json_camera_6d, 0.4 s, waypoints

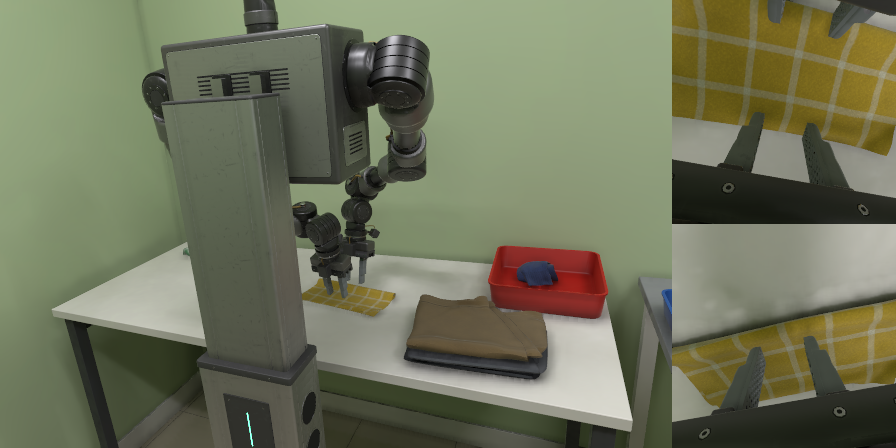R 57 167 1435, -2 99 15, 83 10 -55, 40. L 3 197 1355, 18 88 44, 83 10 -55, 40. Base. Camera 636, -8 -95 -30
{"right": {"position": [0.057, 0.167, 1.435], "rotation": [0.560, -0.112, 0.821, 0.828, 0.103, -0.551], "gripper": 0.040}, "left": {"position": [0.003, 0.197, 1.355], "rotation": [0.532, -0.462, 0.710, 0.827, 0.104, -0.552], "gripper": 0.040}, "base": [0.000, 0.000, 0.000]}

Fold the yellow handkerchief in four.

{"right": {"position": [0.058, 0.193, 1.444], "rotation": [0.549, -0.121, 0.827, 0.836, 0.098, -0.540], "gripper": 0.040}, "left": {"position": [0.006, 0.222, 1.368], "rotation": [0.519, -0.452, 0.726, 0.837, 0.098, -0.538], "gripper": 0.040}, "base": [0.000, 0.000, 0.000]}
